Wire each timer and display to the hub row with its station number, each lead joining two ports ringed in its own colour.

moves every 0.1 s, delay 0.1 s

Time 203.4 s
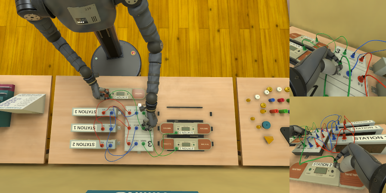C582 R440798295569571485481497402001t514535624i516556626m507545562r490543555l478542551e357759385 L501795242447571453436504577000t518463624i516442626m507455562r490457555l478458551e517747362

Lt500485495m500500501
hold
hold
hold
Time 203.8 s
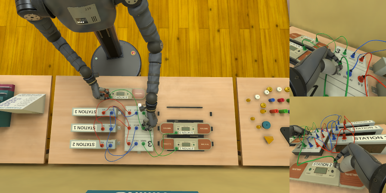C582 R440798295569571485481497402001t514535624i516556626m507545562r490544556l478542551e357759386 L501795242447571453436504577000t518463625i516442626m507455563r490457555l478458551e517747362

hold
hold
hold
R500501500503500499500 L500502501495500495500t500485495
R499501500505500499500 L499505502491500490500
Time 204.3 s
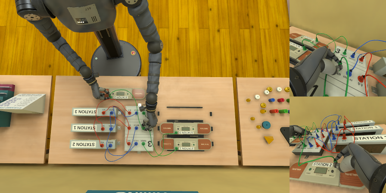C582 R440798295569571485481497402001t514535624i516556626m507545562r490544556l478542551e357759386 L501795242447571453436504577000t517463625i516442626m507455563r490457555l478458551e517747362

R499502499504500499500 L499506502493500493500t500484494i503517494
R499503499 L500504501t500485495i503516495
R500504500 L501503500
R501505500 L500505500
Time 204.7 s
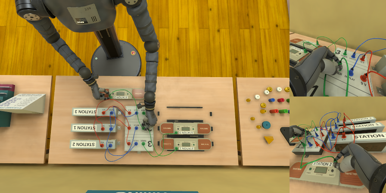C582 R440799295570571488481502402001t514535624i516556626m507545562r490544556l478542551e356759383 L501797242454571446438517576000t516463625i516441626m507455563r490457555l478458551e512750365

R500506500 L500506500i502516494
R499506500 L500508501t501482493i503519492
Lt501479492i503522491
Rt502518494i503481493 Lt501476490i503525489
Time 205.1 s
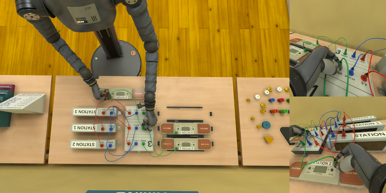C582 R440801295570570488481502402001t514535624i516556626m507545562r490544556l478542551e356759383 L501797243454570446437518576000t517463625i517442626m507455563r490457555l478458551e512750365

Rt503521493i504479491 Lt501473488i501527487
Rt503523491i505476489 Lt502471487i502530485
Rt503526489i505473487 Lt503470486i504531484
Rt504529487i506471485
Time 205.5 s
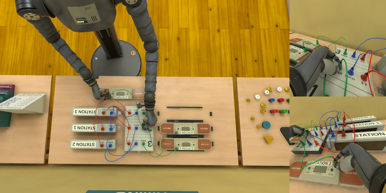C582 R440801295570570488481502402000t514535624i516555626m507545562r490544556l478542551e356759383 L501798243454570446437518576000t516462624i518442626m507455563r490457555l478458551e511750365

R501503500t504530486i506470484
R501505500499500501500t504530487 L500507500
R501507501498499501500 L500508500
R500509501498500501500
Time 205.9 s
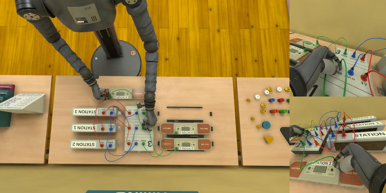C582 R440801295570570487481501402000t515535624i516555626m507545562r490544556l478542551e357759384 L501797242454570446437518576000t515462624i517442626m507455563r490457555l478458551e511750365

R500511501498500501500
R501510502498500501500 L500509500
R501512502498500502500
R501514502498500502500
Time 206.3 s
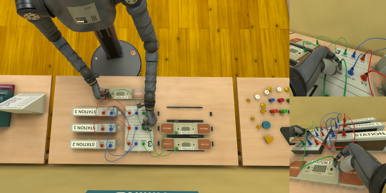C582 R440802295570570484482496402000t515535624i517555626m507545562r490544556l478542551e358759386 L501798243454570445437518576000t515462624i517442626m507455563r490457555l478458551e511750364

R501515503498500502500
R501515502
L501510499
hold
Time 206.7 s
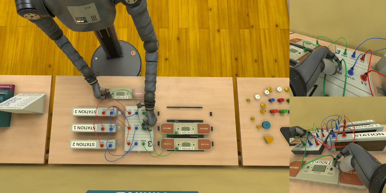C582 R440803295570569480482491402000t517536624i517555626m507545562r490544556l478542551e360759389 L501798243454570445438518576000t515462624i517442626m507455563r490457555l478458551e511750364

hold
R500515501504500502500 L501506500
R500515500506500502500 L501503500
R500515500 L500500499
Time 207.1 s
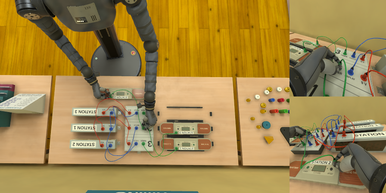C582 R440803295570569481481492402000t518536624i517555626m507545562r490544556l478542551e360759388 L501797243454570446438518576000t515462624i517442626m507455563r490457555l478458551e511750365

R500511501 L500496499
R500511502502500501500 L501493499t504473488i505528487
L501493499t503481493i503520492m500500499
Lt502485495i502516494
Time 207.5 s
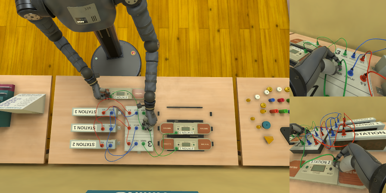C582 R440804295570570483482495402000t518536624i517555626m507545562r490544556l478542551e359759387 L501795243454571446437517576000t514462624i516442626m507455563r490457555l478458551e512750365

Li503516494
hold
hold
hold
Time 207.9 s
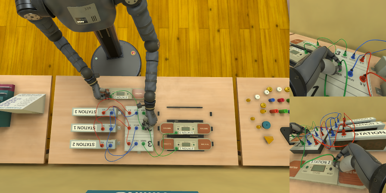C582 R440804295570569483482495402000t518536624i517555626m507545562r490544556l478542551e359759387 L501795243454571446437517576000t514463625i516442626m507455562r490457555l478458551e512750366

hold
hold
L501502498
L501502497
hold
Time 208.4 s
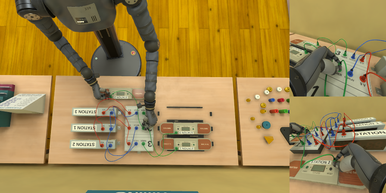C582 R440804295570569483482495402000t518536624i517555626m507545562r490544556l478542551e359759387 L501795243454571446437517576000t514463625i516442626m507455562r490457555l478458551e512750365

hold
L500501499
L500501499501500501500
L500502498504500504500
L501503497508500508500
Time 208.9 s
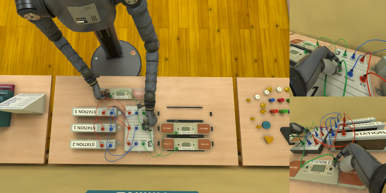C582 R440804295570569483482495402000t518536624i517555626m507545562r490544556l478542551e359759387 L501795243453571447437516576000t514463625i516442626m507455562r490457555l478458551e512750365

L502503497509500510500
L502503498509500510500
L501504499506500507500t504484495m500500501
L501504499
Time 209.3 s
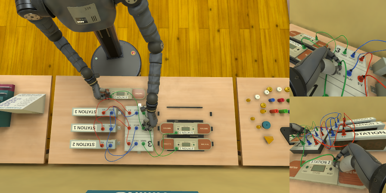C582 R440804295570569483482495402000t518536624i517555626m507545562r490544556l478542551e359759387 L501796242444570455436498577000t514463625i516442626m507455562r490457555l478458551e518745361

L500506499
L500506498
L500506498
L500507499
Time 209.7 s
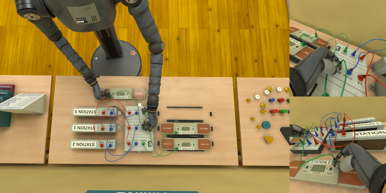C582 R440804295570569483482495402000t518536624i517555626m507545562r490544556l478542551e359759387 L501797242442569456436496577000t514463625i516442626m507455563r490457555l478458551e518745360

Le501498499
Lt502481493i503519493
Lt502478491i503522491
Lt502475490i503524489
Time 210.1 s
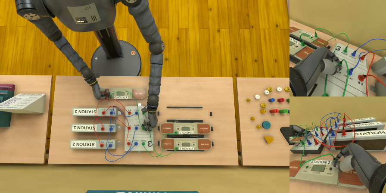C582 R440804295570569483482495402000t518536624i517555626m507545562r490544556l478542551e359759387 L501798242442569456436496577000t515463625i517442626m507455563r490457555l478458551e519744359

L500504499t503473488i502527487
Lt503471487i502530485
Lt504469485i505531484
hold
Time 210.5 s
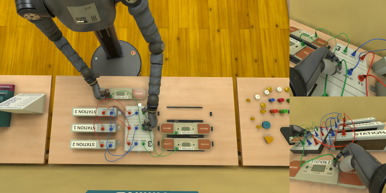C582 R440804295570569483482495402000t518536624i517555626m507545562r490544556l478542551e359759387 L501798242442569456436496577000t514462625i516442626m507455563r490457555l478458551e519744359

R500508502 L500506500t505469486
R501503502 L500508500500500499500
R501501501 L499510501499500498500
R500501501 L499511502498500497500
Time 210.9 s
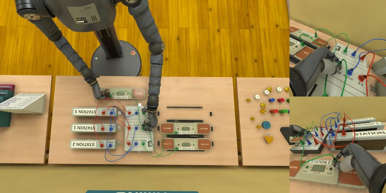C582 R440804295569570484482495402000t517536624i517556626m507545562r490544556l478542551e359759387 L501798242442569455436497577000t515462625i516443626m507455563r490457555l478458551e518744359

L499511502498500497500
L499513502499500498500
L498514503499500498500
L498516503499500497500
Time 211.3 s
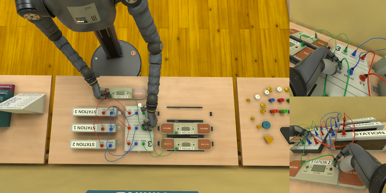C582 R440804296569570484482496402000t517535624i516555626m507545562r490544556l478542551e359759387 L501800242445568452436502577000t517463625i516443626m507455563r490457555l478458551e517745360

L498517503
hold
L498516503502500499500
Rt503530486
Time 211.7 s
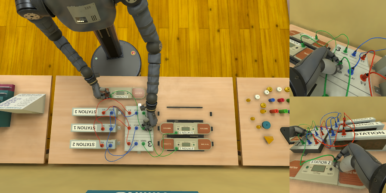C582 R440804296569571484482496402000t517535624i516555626m507545562r490544556l478542551e359759387 L501800242446568450436506577000t518462625i516442626m507455563r490457555l478458551e515746361

hold
hold
L497512501
hold
hold
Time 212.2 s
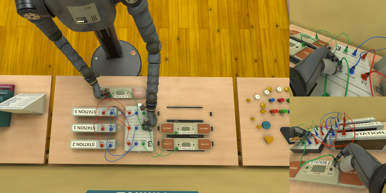C582 R440804296569571484482496402000t517535624i516555626m507545562r490544556l478542551e359759387 L501801242447568450436507577000t518462625i516442626m507455563r490457555l478458551e515747361

hold
L497514501502500499500
L497515502501500498500
L497515502
hold
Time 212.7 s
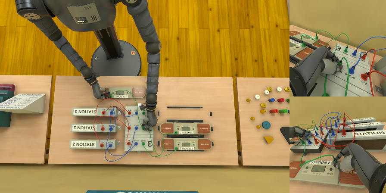C582 R440804296569571484482496402000t517535624i516555626m507545562r490544556l478542551e359759387 L501801242448568449436508576000t518462625i516442626m507455563r490457555l478458551e514747361

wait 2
L497516501
L496517502502500499500
L496519502501500498500
Rt504528488i505472487 L496519502
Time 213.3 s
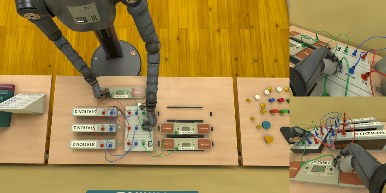C582 R440804296569571484482496402000t517535624i516555626m507545562r490544556l478542551e359759387 L501801242448568448436510576000t518462625i516442626m507455563r490457555l478458551e513748361

Rt504526489i505474488
Rt503518494i503481493
Rt503519493i504480492
Rt504524491i505476489 L496517502
Rt504527488i506473487 L497509502
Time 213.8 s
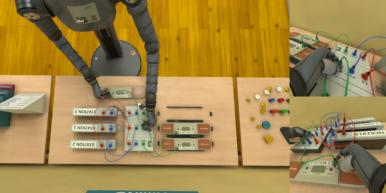C582 R440804296569571484482496402000t517535625i516556626m507545562r490544556l478542551e359759387 L501801243449567447436511576000t519462625i516442626m507455563r490457555l478458551e513748362

Rt504530487i506471486 L497501501
Rt504532486i506470485 L497497501
Rt504531486 L497496501
L497496501
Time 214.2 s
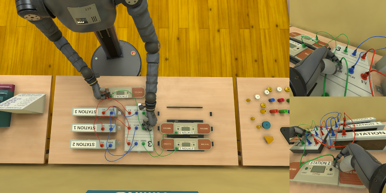C582 R440804295569571484482496402000t517535625i516555626m507545562r490544556l478542551e358759387 L501801243449569449436509576000t516461625i516441626m507455563r490457555l478458551e513749363

hold
hold
R500501500t502516495i503484494 L498498501t503474488i506529486r500501501l500500501
R500500500t500499500i500499500 Lt501487494i503516493m499501505r500502504l501502502
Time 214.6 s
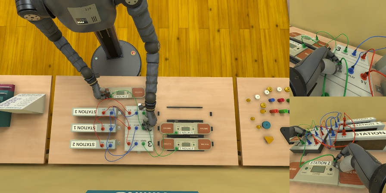C582 R440804295569571484482496402000t517535625i516555626m507545562r490544556l478542551e358759387 L500800243449570449436509576000t516461624i516441626m507455563r490457556l478458551e512749363

Rt500498500i500501500 L498499501t499503499i500501498m499501509r500502507l501502505
R500499500t500498500i499502500 Lt499509500i499496499m500501506r500502508l501502507
R498497500t500498499i499504499 L500497502t499510500i499496499r500500504
R496494501t500494499i499509499m500500502r500499502l500499501 L503494504i500497500m500500502r500500502
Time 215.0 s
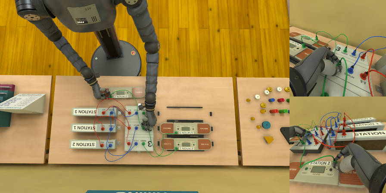C582 R440803295569571484482496402005t517531625i516557626m507545562r490544556l478542551e358759387 L500800243449569449436509576005t515466624i515437625m506456570r490460563l479461557e512749363

R494486502t499495499i499508499m500499507r500498506l501497503 L505485506t500503500r500500502l500500502
R492477502t498499500i499505500m500499505r500499504l501498505 L506476507m500500502
R490466501t498502500m500499507r500497504e480496496 L507465509i500501500m500500502e518498515
R486457499i500499500m500500505r500498504l500500502 L508457514
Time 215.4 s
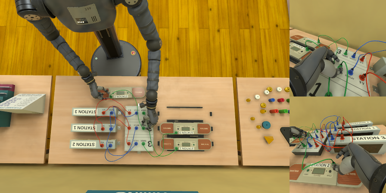C582 R437795296569571484481496402012t516527624i515565625m507544568r490542561l479539555e355758387 L502792246449569449436509576011t515471624i515435625m507456572r490459566l478461560e515750367

R480451497m500500505r500499505l500500503 L509453522t500499500
R474450495 L512453530
R468451493l500500503 L515456538
R464454492m499500501e461482482 L517460542
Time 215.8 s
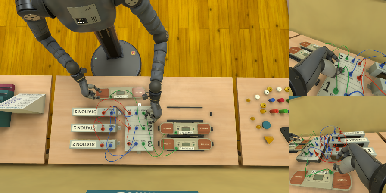C582 R427774294569571484481496402010t515529624i515564625m507544573r490540566l478539558e343755383 L507771256449569449436510576009t515471624i515436625m507456574r490459566l478461560e525748378

R466459492e462480482 L516466540
R471466493m500500501 L514471534
R479476495 L510480524
R487485497 L506488515
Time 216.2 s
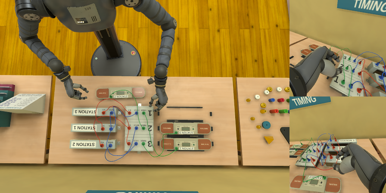C582 R413757291569571484482496402010t515529624i515564625m506544574r490540566l478539559e328747376 L514757273449569449436510576009t515470624i515436625m507456574r490459566l478461560e537742393

R494493498 L503495507
hold
hold
L501500500
hold
